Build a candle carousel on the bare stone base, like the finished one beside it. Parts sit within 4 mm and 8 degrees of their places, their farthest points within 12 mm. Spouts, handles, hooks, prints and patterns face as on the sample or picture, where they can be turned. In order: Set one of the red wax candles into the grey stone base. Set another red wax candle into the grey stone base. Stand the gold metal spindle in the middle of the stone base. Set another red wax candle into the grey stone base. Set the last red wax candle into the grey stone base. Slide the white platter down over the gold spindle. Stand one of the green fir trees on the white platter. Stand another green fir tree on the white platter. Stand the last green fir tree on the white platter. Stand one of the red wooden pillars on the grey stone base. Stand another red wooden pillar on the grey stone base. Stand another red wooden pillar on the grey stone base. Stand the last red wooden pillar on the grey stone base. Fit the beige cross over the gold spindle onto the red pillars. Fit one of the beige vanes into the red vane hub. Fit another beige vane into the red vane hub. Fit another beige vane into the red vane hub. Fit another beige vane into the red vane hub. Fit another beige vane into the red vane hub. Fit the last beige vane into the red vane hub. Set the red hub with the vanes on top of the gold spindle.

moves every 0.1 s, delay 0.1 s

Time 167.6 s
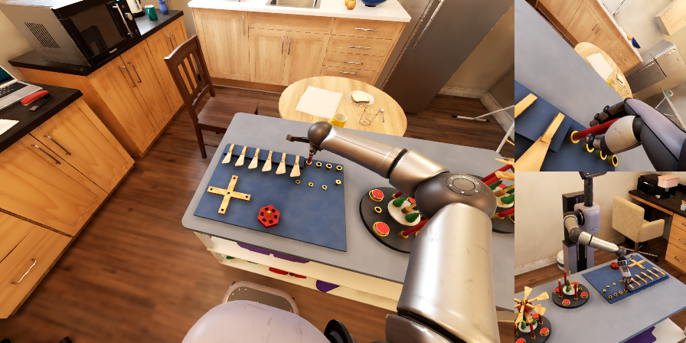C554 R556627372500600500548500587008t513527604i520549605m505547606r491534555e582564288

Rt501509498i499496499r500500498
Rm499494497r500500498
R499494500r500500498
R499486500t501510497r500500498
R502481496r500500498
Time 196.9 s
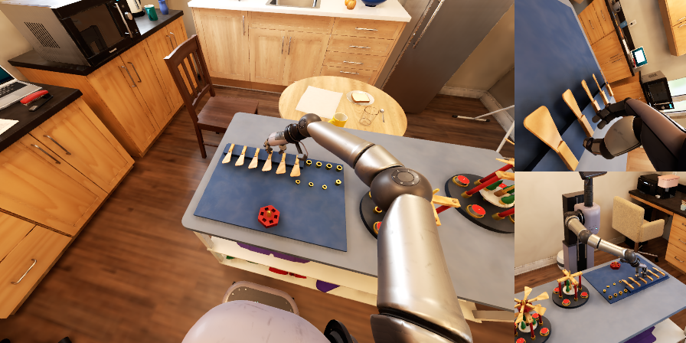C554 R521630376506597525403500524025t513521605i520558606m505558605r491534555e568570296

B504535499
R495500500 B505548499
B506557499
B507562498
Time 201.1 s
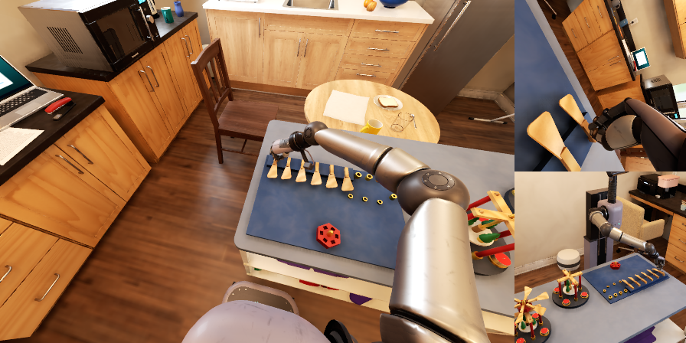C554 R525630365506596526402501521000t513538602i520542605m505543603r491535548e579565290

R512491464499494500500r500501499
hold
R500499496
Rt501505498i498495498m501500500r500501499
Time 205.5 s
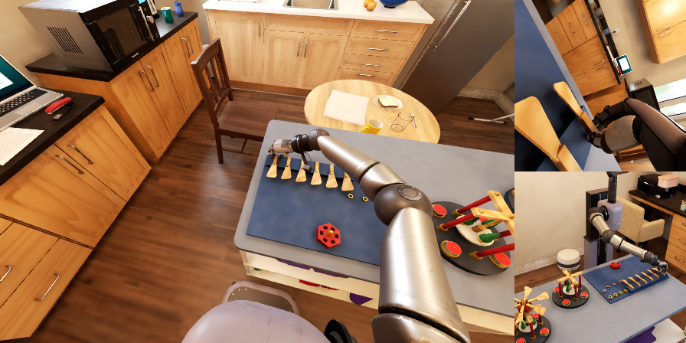C554 R523637375488595530404481521007t513529605i520549605m505548606r491534552e573580292

hold
Rt501518493i499492497r500500498
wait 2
R499491500i498493497r500501498
R499483499
R500479497
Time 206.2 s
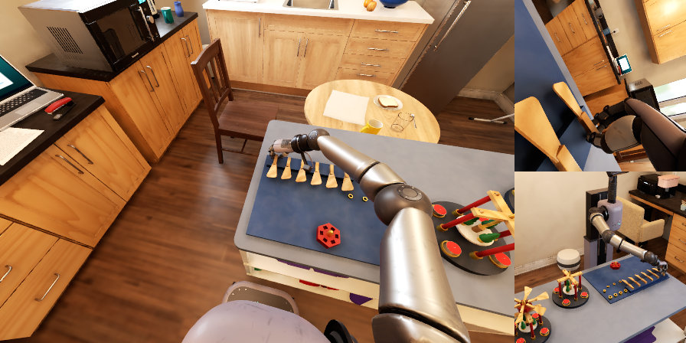C554 R522636375488595530404481521007t512529605i520549605m505548606r491534549e573579292

R502481491499499499500
R508485478498497499500r500501499
R514489463497494498500e533487480
R519492449497491497500e542488471
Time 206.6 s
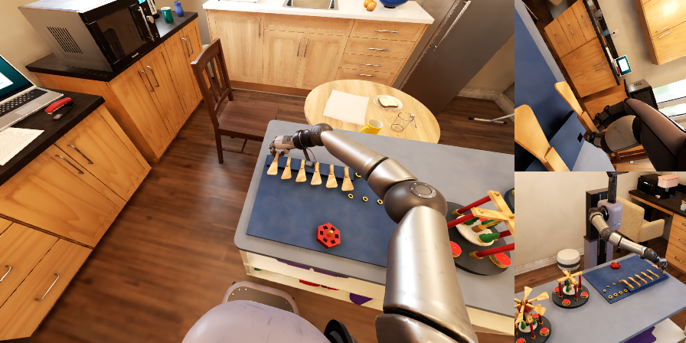C554 R523630373488595529404482520007t513529605i520549605m505548606r491535547e577575291

R521493440496489497500
R521494436496489497500
R519494434495489497500
R519496433495488496500
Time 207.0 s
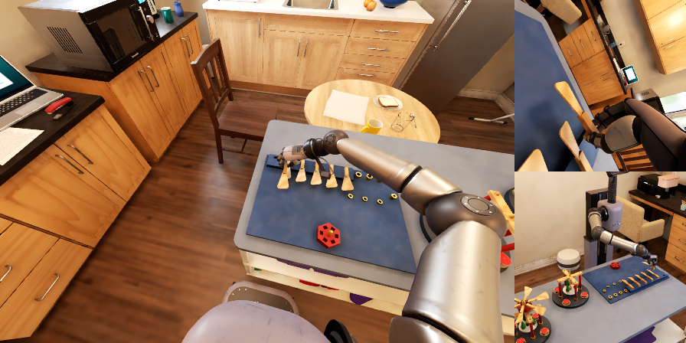C554 R530628355488596525402485511007t513529605i520549605m505548606r491536547e590570281

R518496433495488496500
R518497433496488495500
R518498434496488496500e526496456
R519499434496488495500e523499455
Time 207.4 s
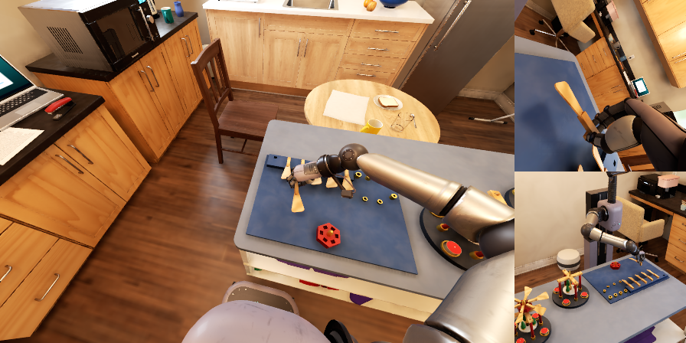C554 R536627333490598519401490498007t513529605i520549605m505548606r491536547e601566267

R520500434496488495500
R522501435496489495500
R525503437496489495500t500517493m500489494
R532506442496489495500
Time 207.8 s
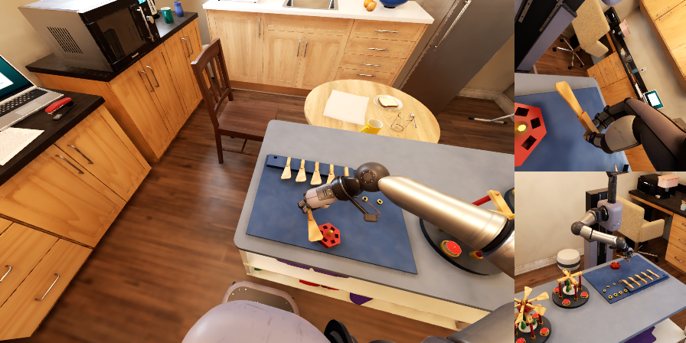C554 R543627311493599514401495486007t513529605i520549605m505548606r491536547e608566252

R537509450496489495500
R537511464497490496500
R532512478497492497500
R521509490498495498500
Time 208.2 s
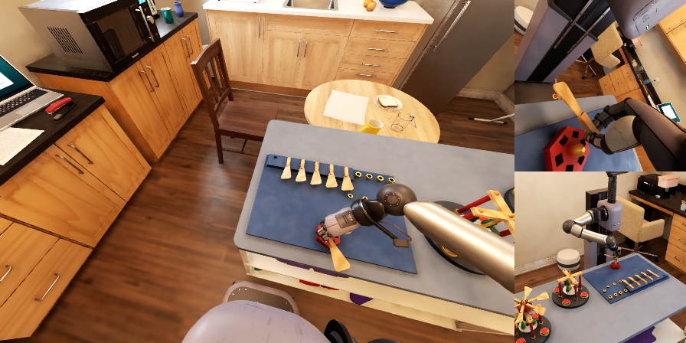C553 R554629294497599510403499474007t512529604i520549605m506548606r491536547e611568236

hold
hold
Ri499494498
hold
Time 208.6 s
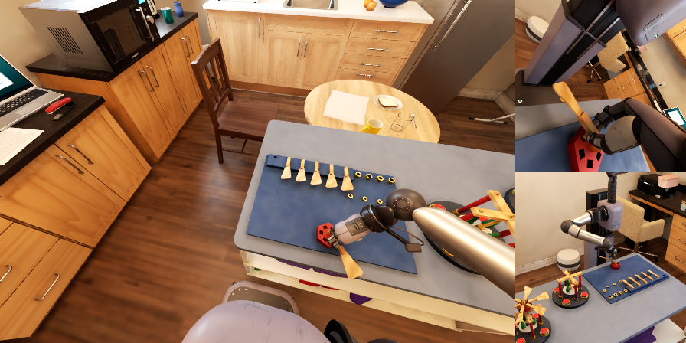C553 R560631291498600508405500470007t512529604i520549605m506548606r491536547e612568233

hold
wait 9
R499500501
hold
hold
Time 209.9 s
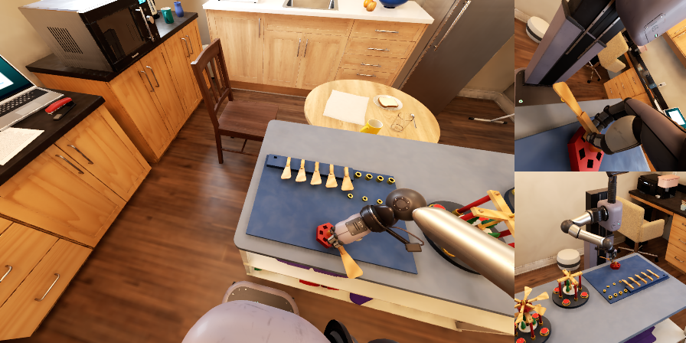C553 R560631291498600508405500470007t512529604i520549605m506548606r491536547e612568233

hold
R500501501
R500502501500499501500
R500504501
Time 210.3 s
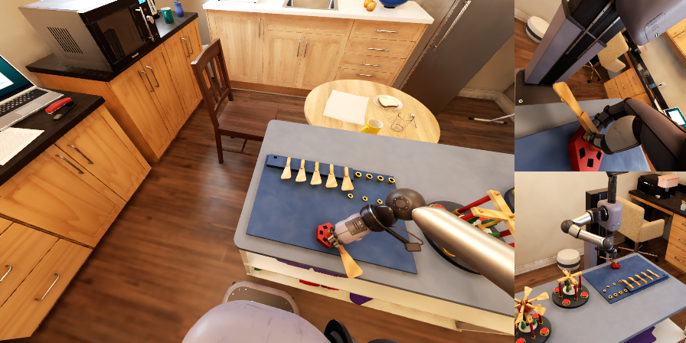C553 R560632291498600508405500470007t512529604i520549605m506548606r491536547e612568233

R499505500
R499506500i500495499m499488494
R499506500
hold
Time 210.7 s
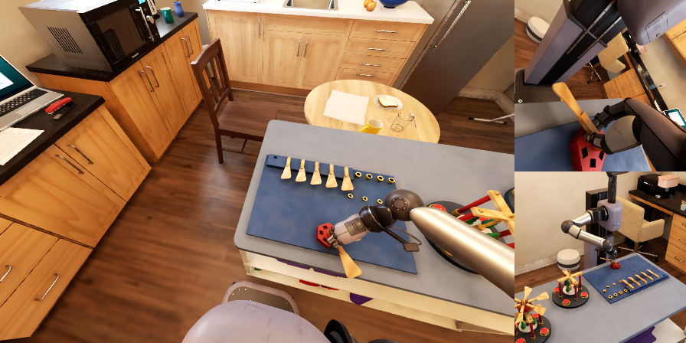C553 R560634291497600508405499469007t512529604i520549605m507548605r491536547e612569234

hold
hold
R500504500t501521492i498494497m497487492
R500506500t502523491i498493497m497486492
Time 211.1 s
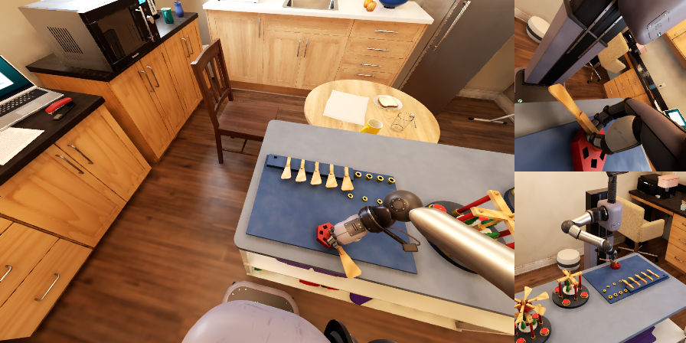C553 R560634291497600508405499469007t512529604i521548605m508548605r491536547e612569234

R500507500m496485492
hold
R500505501
R500503501
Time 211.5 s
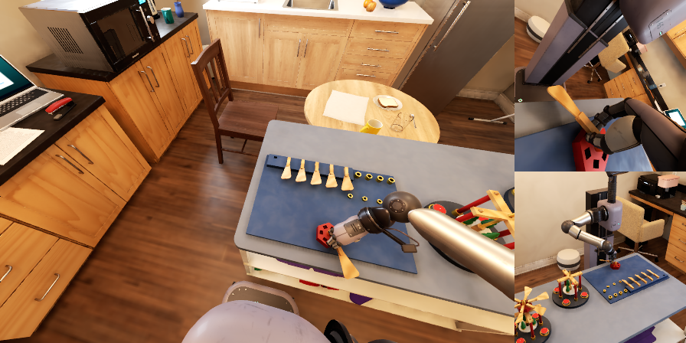C553 R560635291497600508405499469006t513529604i520548605m508547605r491536547e612569235

R500501501
R500498502
R501498504499495500500
R503498506500490500500
R505499509500484500500
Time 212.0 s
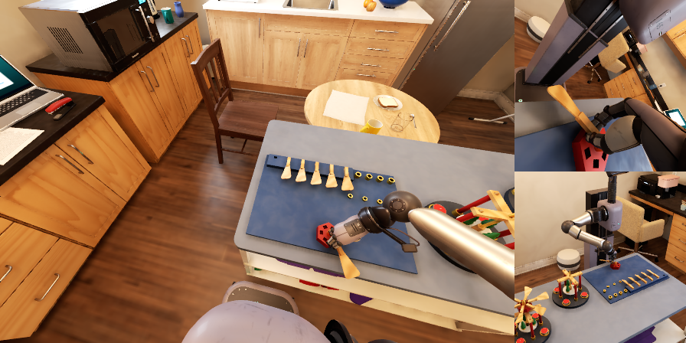C553 R560635292497600508405499468006t513529605i520548605m508547605r491536547e612569235

R506499510500481500500
R506499511500479500500t502524490i499494498m496485492
R506499512500478500500e495499527
R506499512500478500500e495502526
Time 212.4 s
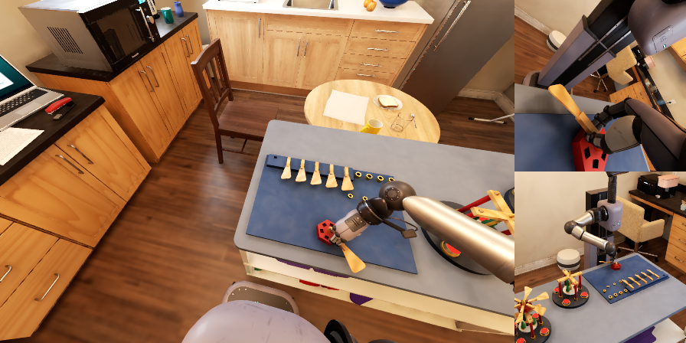C553 R562635294495600507413499450006t513529605i520548605m507547605r491536547e611568242

R505500512500479499500m499486493e494501524
R504500510500482499500
R503500508500486500500t501518493i499495498m501490495
Rt500506498i500498499m504497498
